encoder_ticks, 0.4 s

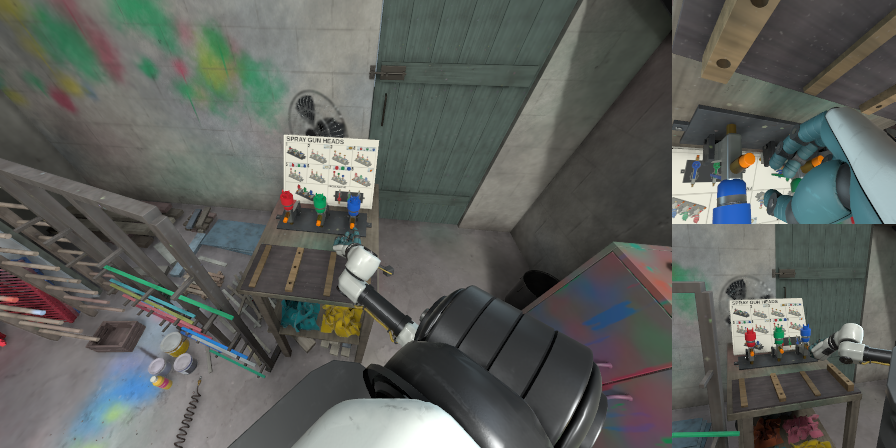R joints -12 22 104 -17 -44 -97, 441 -451 930, 69 -72 -2, 35 35 -87, 18, tips 15 30 124, 24 63 125, 6 63 125, -10 41 65, -22 39 59. Torso joints 433. Base. Head -40 45. Camera 54 -56 1538, 54 -45 -71, -64 -77 0
1907,2296,3235,1852,1545,948,18,15,30,124,24,63,125,6,63,125,-10,41,65,-22,39,59,433,0,0,2048,1596,2563

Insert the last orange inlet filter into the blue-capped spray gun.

1907,2296,3234,1851,1546,949,65,15,5,124,24,88,125,6,88,125,-10,41,66,-21,39,59,433,0,0,2048,1597,2563
